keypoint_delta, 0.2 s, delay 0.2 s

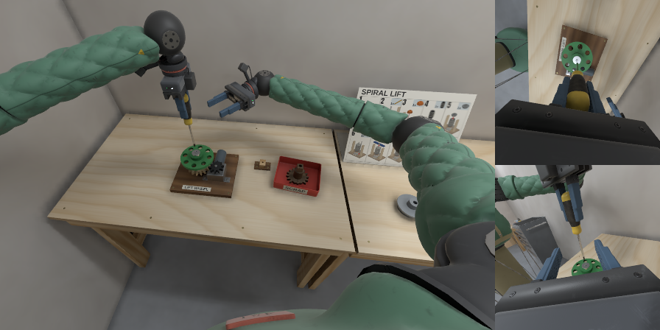R -100 439 620, -78 7 -62, -62 0 78, 62. L -183 400 553, 1 100 1, 8 -1 100, 29. Base. Head -18 49. Camera 720, 0 76 65, 100 0 0

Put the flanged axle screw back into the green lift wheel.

R500500500 L499526500498501472503500528 B500500500 E501500
